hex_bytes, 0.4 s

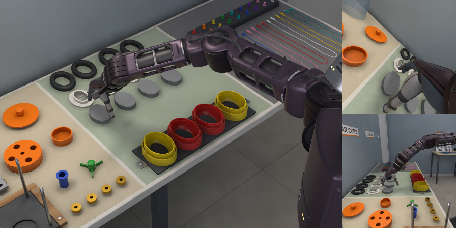R -205 1002 1143, 0 100 0, -64 0 77, 81, tips 12 -10 103, 20 89 104, 5 89 106, -8 34 55, -18 33 50. Base. Camera 1061, -1 67 74, 100 1 0

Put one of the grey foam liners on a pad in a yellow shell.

7F28FB96B800800800000800800800800800800800800800800800800800800800800800800
